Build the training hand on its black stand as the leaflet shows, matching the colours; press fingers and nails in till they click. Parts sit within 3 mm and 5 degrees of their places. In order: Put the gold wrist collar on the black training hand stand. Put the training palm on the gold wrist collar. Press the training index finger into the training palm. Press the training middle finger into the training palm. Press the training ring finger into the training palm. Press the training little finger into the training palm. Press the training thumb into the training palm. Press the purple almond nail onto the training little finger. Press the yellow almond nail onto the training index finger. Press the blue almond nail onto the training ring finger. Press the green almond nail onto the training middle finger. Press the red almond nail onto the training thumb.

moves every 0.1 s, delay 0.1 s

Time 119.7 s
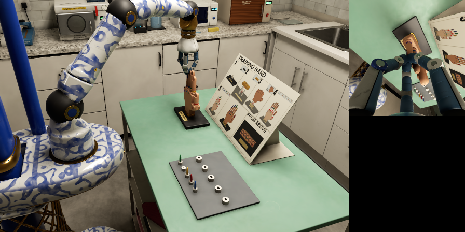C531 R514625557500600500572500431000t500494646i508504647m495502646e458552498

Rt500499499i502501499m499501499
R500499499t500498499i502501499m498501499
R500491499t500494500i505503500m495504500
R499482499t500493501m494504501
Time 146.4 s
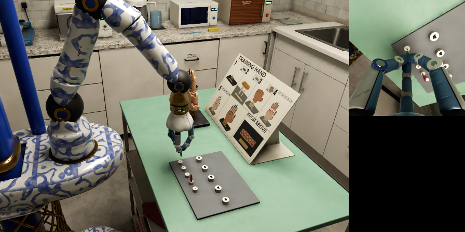C531 R505653464503600501575498433000t500494646i507504646m494503646e442534464

R495462542
R495465549500501501500
R496467552
R497469554
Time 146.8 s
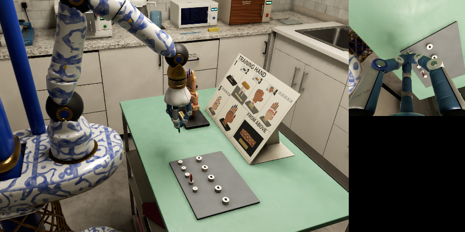C531 R503638482503600500574498433000t500494646i507504646m494503646e433532466

R500469555500501501500
R503469554500501502500
R507469553
R509468554501500501500
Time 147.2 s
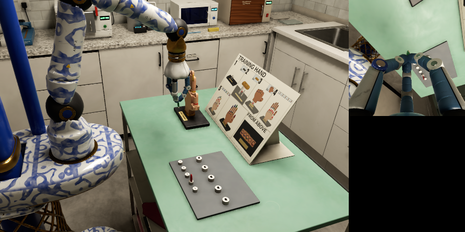C531 R503624505501600499573499432000t500495646i507504646m494503646e435533471

R513469553501501501500
R516470552
R517472549
R517475546
